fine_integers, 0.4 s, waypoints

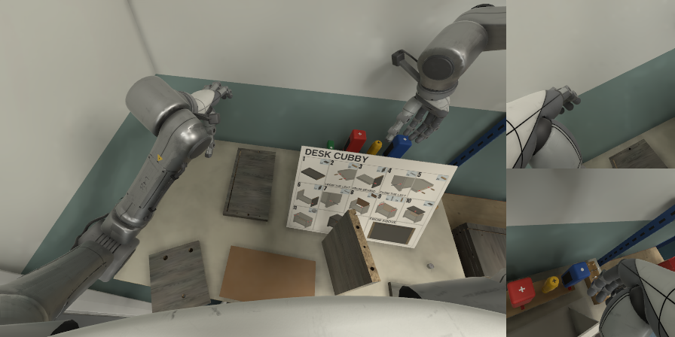R 507 -430 1127, -16 26 -95, 29 -91 -30, 81, tips 11 2 134, 25 100 136, 6 100 135, -11 100 131. L 561 34 1142, 8 -24 -97, -96 24 -14, 104, tips 6 39 115, 25 -142 111, 7 -142 113, -11 -144 108. Base. Head -5 56. Camera 126 -9 1587, 56 -5 -83, -9 -100 0
50715,-42956,112718,-28069,-4607,1726,8141,1068,206,13351,2494,9965,13567,621,9967,13545,-1135,10026,13123,56083,3399,114217,18570,-24032,3697,10370,572,3924,11460,2502,-14243,11140,665,-14249,11267,-1129,-14351,10795,0,0,0,-889,9758

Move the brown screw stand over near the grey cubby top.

50796,-56717,105936,-29068,321,608,8115,1104,203,13355,2493,9973,13566,619,9973,13547,-1132,10032,13123,56081,3418,114218,18570,-24034,3703,10370,584,3946,11443,2501,-14244,11136,664,-14249,11262,-1123,-14386,10772,-7,2,0,-884,9757
